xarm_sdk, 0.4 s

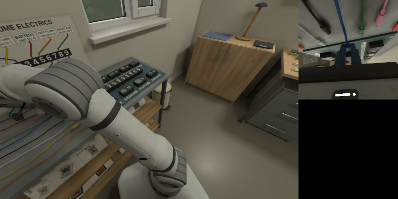R 488 326 848, 27 -64 -72, 95 31 8, 11. Base. Camera -3 117 1245, 63 -29 -71, -42 -91 0
arm.set_servo_cartesian([488.1, 326.2, 847.8, 173.7, 43.7, 103.9])
arm.set_gripper_position(83)
base.move(0.0, 0.0, 0.0)

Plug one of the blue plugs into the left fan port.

arm.set_servo_cartesian([505.6, 309.6, 880.8, 165.6, 27.0, 87.5])
arm.set_gripper_position(0)
base.move(0.2, 0.0, 0.0)
